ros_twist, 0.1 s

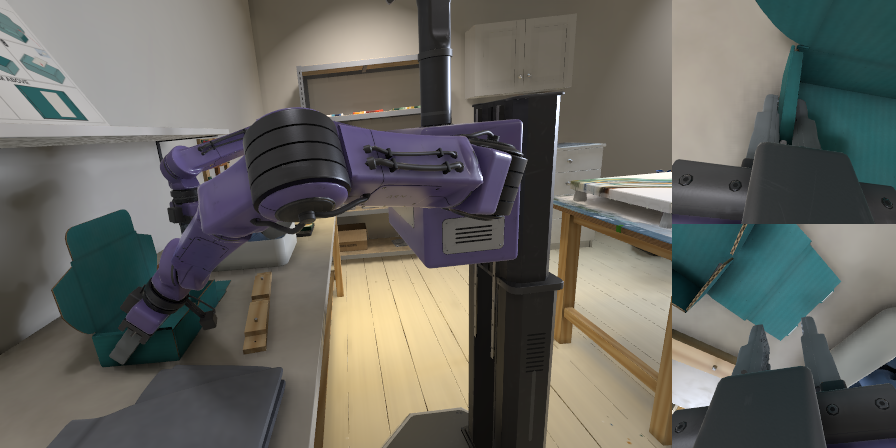R 631 -119 116, 4 0 -100, 76 -65 3, 32. L 673 172 29, 69 -3 -72, -5 -100 0, 13. Base. Camera 294 727 363, -3 -97 -25, -99 5 -9

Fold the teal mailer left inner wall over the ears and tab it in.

right_twist: {linear: {x: 0.012, y: -0.040, z: -0.023}, angular: {x: 0.01, y: -0.05, z: -0.69}}
right_gripper: {position: 0.026}
left_twist: {linear: {x: -0.002, y: 0.010, z: -0.041}, angular: {x: -0.06, y: -0.10, z: -0.01}}
left_gripper: {position: 0.004}
cmd_vel: {linear: {x: 0.000, y: 0.000}, angular: {z: 0.00}}
